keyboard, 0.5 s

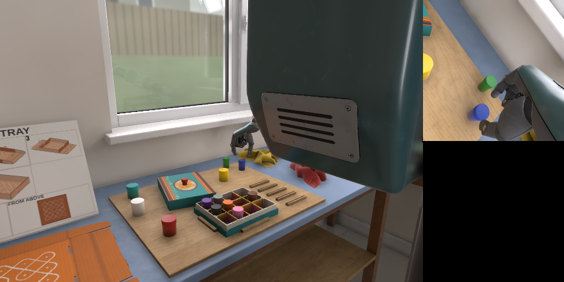R 118 342 1061, -1 100 1, -87 -2 50, 26, tips 14 19 125, 15 75 126, 6 44 74, -10 40 66, -21 39 60. Base. Camera 422, 0 26 97, 100 1 0

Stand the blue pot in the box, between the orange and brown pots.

> d2 f24
